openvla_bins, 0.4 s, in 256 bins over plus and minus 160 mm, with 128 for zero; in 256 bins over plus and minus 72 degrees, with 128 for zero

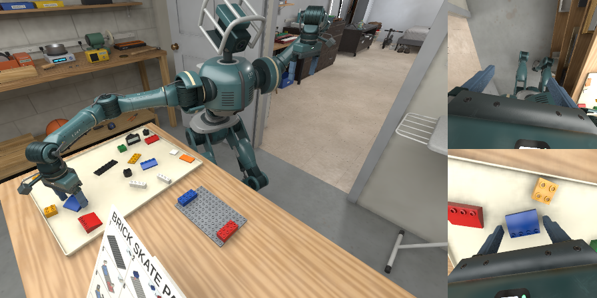R -518 177 763, 1 80 60, -94 -19 27, 82. L 322 -309 916, 0 80 60, -85 32 -41, 110. Base. Camera 626, 0 -80 -60

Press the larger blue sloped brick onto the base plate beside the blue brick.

128 131 130 128 128 128 98 128 128 128 128 128 128 255 128 128 128
